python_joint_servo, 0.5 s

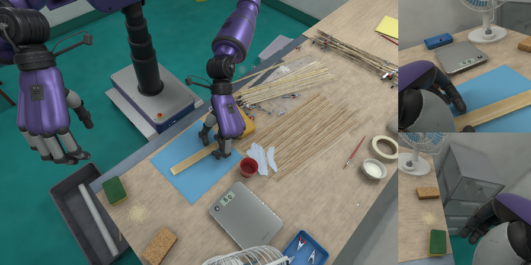R joints 64 74 -39 121 58 -98 74, 692 -608 231, 3 9 -100, 79 -62 -3, 88, tips 26 25 218, 37 139 219, 7 139 219, -22 140 212, -48 143 191. L joints 90 0 -100 66 56 -41 84, 907 -247 6, -4 -43 -90, -99 14 -2, 19, tips 30 -51 195, 30 -113 197, 11 -79 109, -17 -75 98, -39 -74 89. Torso joints 353. Camera 1225 -600 866, -40 37 -84, 67 74 0
right.servo_j([1.111, 1.298, -0.679, 2.108, 1.015, -1.712, 1.293])
right.gripper.move(0.088)
right.move_thumb(0.026, 0.025, 0.218)
right.move_index(0.037, 0.139, 0.219)
right.move_middle(0.007, 0.139, 0.219)
right.move_ring(-0.022, 0.140, 0.212)
right.move_little(-0.048, 0.143, 0.191)
left.servo_j([1.564, 0.007, -1.752, 1.145, 0.981, -0.716, 1.461])
left.gripper.move(0.019)
left.move_thumb(0.030, -0.051, 0.195)
left.move_index(0.030, -0.113, 0.197)
left.move_middle(0.011, -0.079, 0.109)
left.move_ring(-0.017, -0.075, 0.098)
left.move_little(-0.039, -0.074, 0.089)
torso.move(0.353)

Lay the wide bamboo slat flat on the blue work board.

right.servo_j([1.111, 1.299, -0.679, 2.110, 1.016, -1.713, 1.294])
left.servo_j([1.574, 0.015, -1.743, 1.161, 0.985, -0.728, 1.459])
left.gripper.move(0.022)
left.move_thumb(0.028, -0.048, 0.195)
left.move_index(0.029, -0.114, 0.197)
left.move_ring(-0.016, -0.075, 0.098)
left.move_little(-0.040, -0.074, 0.089)
